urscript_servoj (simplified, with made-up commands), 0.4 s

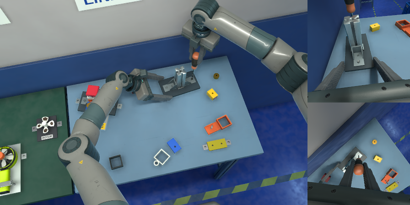R joints 77 10 -68 60 -111 100 96, 750 -63 182, 0 0 -100, -77 -64 0, 27. L joints 62 27 -80 59 -62 51 -74, 735 67 19, 8 -74 -67, -99 -11 0, 94. Torso joints 762. Base. Camera 154 213 1123, 43 -7 -90, -22 -98 -3
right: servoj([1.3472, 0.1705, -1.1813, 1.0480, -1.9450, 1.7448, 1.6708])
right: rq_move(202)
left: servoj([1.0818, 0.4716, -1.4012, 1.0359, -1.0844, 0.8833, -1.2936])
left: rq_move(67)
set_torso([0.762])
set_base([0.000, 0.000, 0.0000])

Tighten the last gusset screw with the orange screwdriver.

right: servoj([1.3160, 0.1610, -1.1200, 1.0525, -2.0052, 1.7773, 2.3273])
right: rq_move(222)
left: servoj([1.0819, 0.4706, -1.4009, 1.0332, -1.0838, 0.8848, -1.2950])
left: rq_move(80)
set_base([0.000, 0.000, -0.0003])
